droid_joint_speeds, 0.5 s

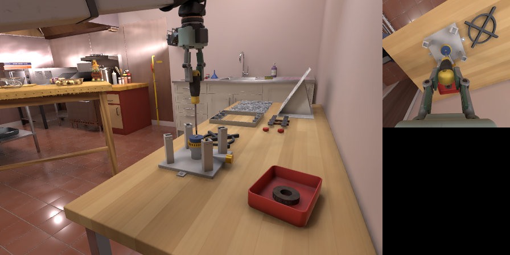R joints 16 103 184 184 0 -102 97, 827 -227 279, 0 0 -100, 92 -39 0, 32. Torso joints 638. Base. Camera 239 -508 311, 85 44 -28, 44 -90 -4

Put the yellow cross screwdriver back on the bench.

[-0.13, 0.09, -0.050, -0.050, -0.41, 0.05, -0.99, 1.00, 0.000, 0.000, 0.000, 0.000]
